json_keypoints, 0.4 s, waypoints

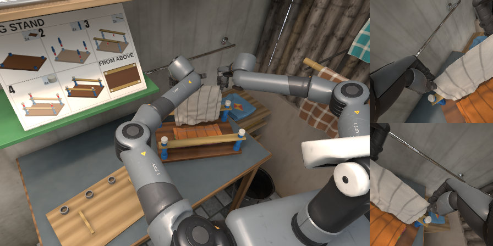R 757 -136 1069, 6 0 -100, 100 -2 6, 0, tips 14 42 124, 24 51 125, 6 51 125, -13 48 120. L 771 59 1067, 6 -1 -100, -99 12 -6, 0, tips 16 -39 124, 24 -50 125, 6 -48 125, -13 -48 121. Base. Camera -51 303 1730, 66 -23 -71, -27 -96 7
{"right": {"points": [749.9, -135.8, 1188.7, 747.2, -135.8, 1068.3, 767.2, -136.1, 1069.6], "thumb": [14.4, 42.5, 123.6], "index": [23.8, 50.7, 125.0], "middle": [5.6, 51.4, 125.2], "ring": [-12.6, 47.6, 120.5]}, "left": {"points": [764.0, 60.1, 1186.5, 761.2, 60.2, 1066.1, 781.0, 57.8, 1067.3], "thumb": [16.3, -38.7, 124.3], "index": [23.7, -49.9, 124.7], "middle": [5.6, -48.0, 124.9], "ring": [-12.6, -47.9, 121.1]}, "base": [0.0, 0.0, 0.000]}

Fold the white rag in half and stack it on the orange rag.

{"right": {"points": [751.4, -136.1, 1179.3, 748.6, -136.0, 1058.9, 768.6, -136.3, 1060.1], "thumb": [21.6, 74.3, 107.9], "index": [21.8, 30.3, 115.1], "middle": [5.6, 41.5, 119.4], "ring": [-12.1, 47.5, 120.5]}, "left": {"points": [764.7, 61.5, 1177.2, 761.8, 61.7, 1056.8, 781.6, 59.2, 1058.0], "thumb": [20.7, -71.8, 108.6], "index": [21.8, -30.8, 116.0], "middle": [5.6, -38.3, 119.5], "ring": [-13.1, -48.0, 121.1]}}
